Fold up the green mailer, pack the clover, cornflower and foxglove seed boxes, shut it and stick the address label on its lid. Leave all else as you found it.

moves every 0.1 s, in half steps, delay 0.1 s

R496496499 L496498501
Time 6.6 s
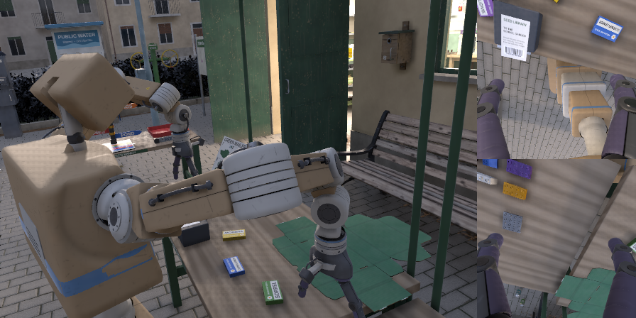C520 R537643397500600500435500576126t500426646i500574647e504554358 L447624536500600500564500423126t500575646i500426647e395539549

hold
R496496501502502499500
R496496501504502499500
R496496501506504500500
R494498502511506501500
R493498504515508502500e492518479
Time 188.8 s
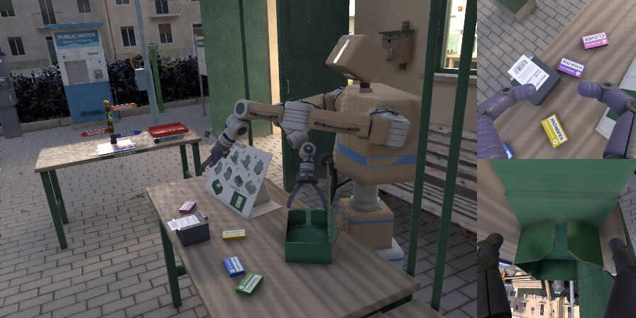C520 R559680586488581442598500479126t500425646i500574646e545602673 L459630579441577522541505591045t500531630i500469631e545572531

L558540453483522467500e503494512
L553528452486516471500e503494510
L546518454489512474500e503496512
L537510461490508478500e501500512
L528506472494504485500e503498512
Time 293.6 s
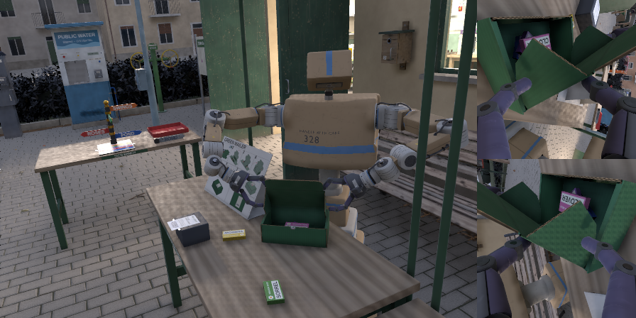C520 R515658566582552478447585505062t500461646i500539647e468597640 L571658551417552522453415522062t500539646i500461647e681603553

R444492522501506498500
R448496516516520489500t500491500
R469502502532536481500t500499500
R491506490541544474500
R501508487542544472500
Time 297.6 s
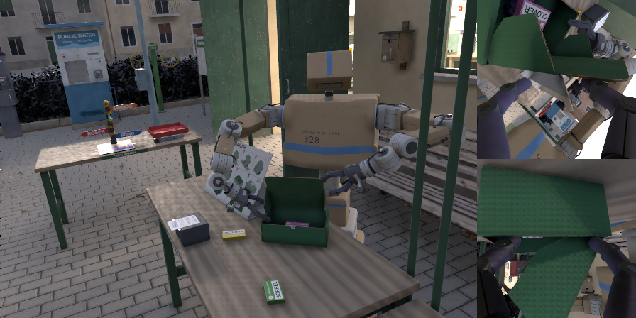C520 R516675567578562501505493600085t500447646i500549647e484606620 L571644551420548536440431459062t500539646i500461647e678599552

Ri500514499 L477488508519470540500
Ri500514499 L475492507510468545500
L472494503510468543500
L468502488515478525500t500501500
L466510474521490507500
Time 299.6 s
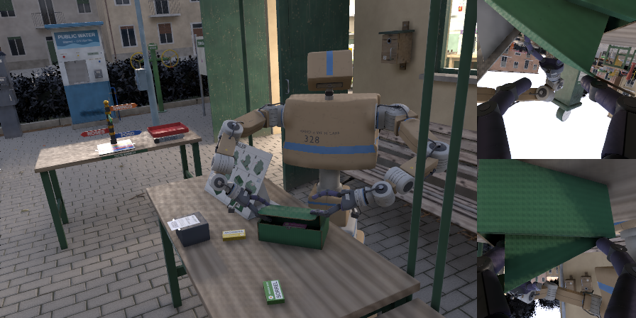C520 R517675568578562503504491600090t500452647i500558646e485606619 L559658543410527534473528408061t500538646i500461647e668624554

hold
R494506500 L502504508498502499500t500502500
R490496494 L503504510477506508500
R485486490 L504502514453510519500t500502500
R487486491t500506499i500483500 L504496514442510524500
Ri500490499 L504488514439510527500
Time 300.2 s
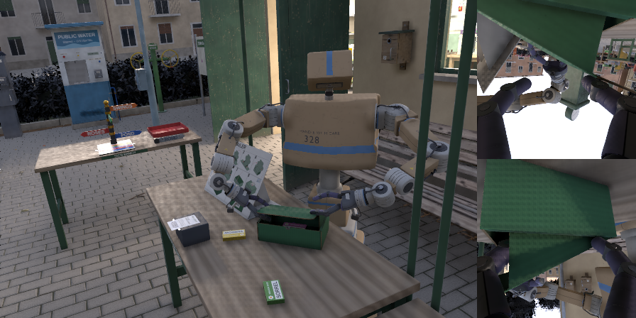C520 R516675567578563502504492600081t500454647i500552647e485605619 L559659543410527534470517406062t500539646i500461647e670624554

Rt500504499i500495499 L501476512441508528500
Rt500503500 L501460512442508530500t500499500
R501498502498502501500t500505500i500496500 L499446513446506531500
Ri500497500 L497436513448506531500e514482498
Rt500503500i500498500 L499432519452504528500
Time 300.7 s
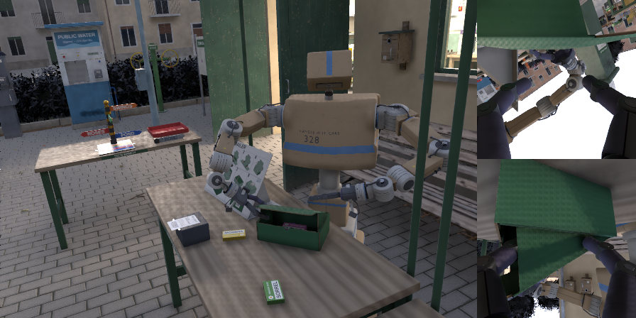C520 R514674565577563500504495600064t500461646i500541647e484605619 L559652546406519528467454417062t500540646i500461647e676623554

Rt500501500i500499500 L504436522458504522500
L504460515475502513500
Ri500500499
Rt500499500
hold
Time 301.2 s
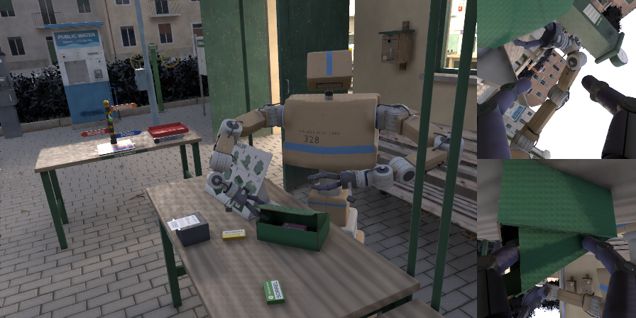C520 R514674565577563499505495600061t500463646i500540647e484605620 L559640549404512525474427436062t500539646i500461647e680618554

Ri500501500
Rt500494500i500503501
R504498505t500483500i500512501
R504498507t500485500
Rt500492500
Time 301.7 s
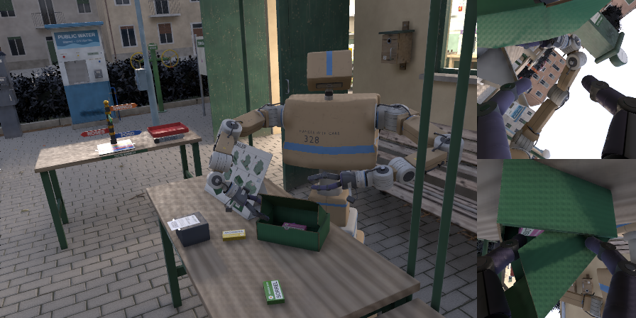C520 R515674565577563499505495600079t500451646i500546647e484605620 L559640549404512526474428436062t500539646i500461647e679619554

hold
hold
R505492503504498499500 L501494502
R507486502508498498500 L500490500499502502500
R507486502506498498500 L501490498
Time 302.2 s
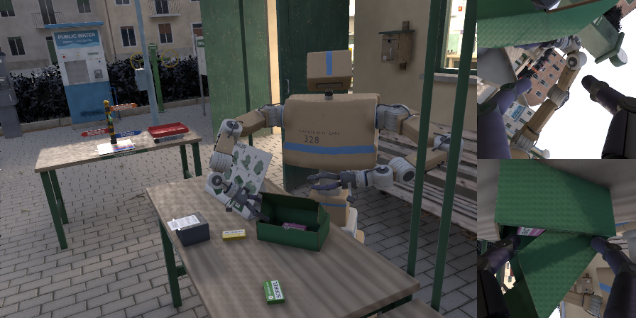C520 R515674566578563500505494600088t500447646i500552647e484605620 L559640549404512526474428436062t500539646i500461647e679619554

L502494499501500502500
L501496502
R502498506500500500500
hold
R497500505501510496500
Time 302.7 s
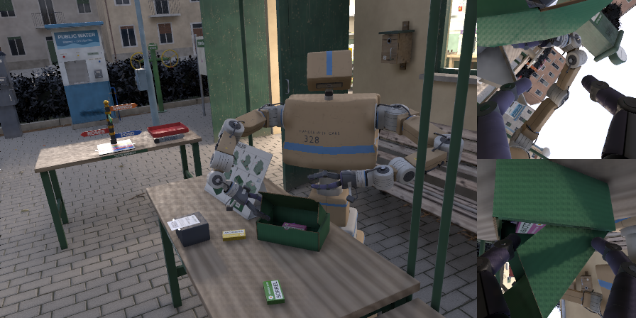C520 R515672566578563503504492600088t500447646i500552647e486604618 L559639549404510526475427436062t500539646i500461647e679619554

R494504508500522492500
R491508513499526488500
R492508515498524486500
R498506517498516486500
R507504519497508488500
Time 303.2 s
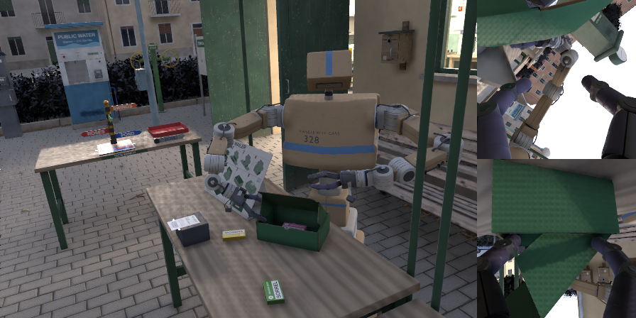C520 R513674567583555488520491598088t500447646i500552647e477609627 L559639549404510526475427436062t500539646i500461647e679619554

R512502520496504493500
R512502520497502497500
R511504516498502499500
R506510509498502501500
R504512505
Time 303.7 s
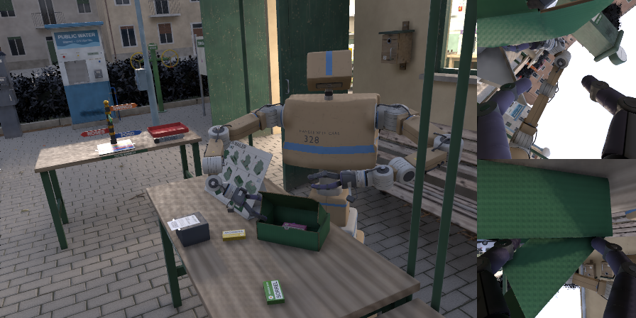C520 R515675571585551484523492597088t500447646i500552647e472614635 L559639549404510526475427436062t500539646i500461647e679619554

R503512503499500502500
hold
hold
R504512505499498502500t500504500i500497501
R504514507501496502500i500495501
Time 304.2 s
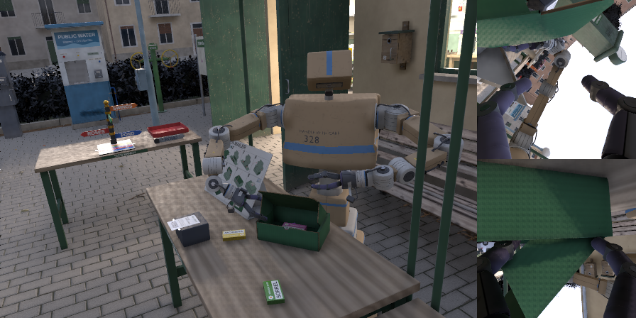C520 R515676571585550485523491597088t500447646i500552646e472614634 L559639549404510526475427436062t500539646i500461647e679619554

R505516509501496502500t500508500i500490501
R505516511501496502500t500511500i500484500
Rt500511500i500483500
Rt500510500
Rt500508500i500484500
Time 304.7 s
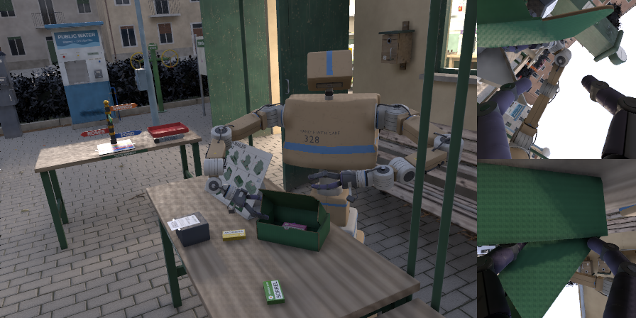C520 R516676572586549489520488597073t500457646i500546646e474614631 L559639549404510526475427436062t500539646i500461647e679619554

hold
Rt500502500i500488500
Rt500502500i500489500 L498498501
Rt500501500i500491500 L487504491507496504500
Rt500501500i500492500 L476510482517494508500
Rt500496500i500497501 L471514477521492509500
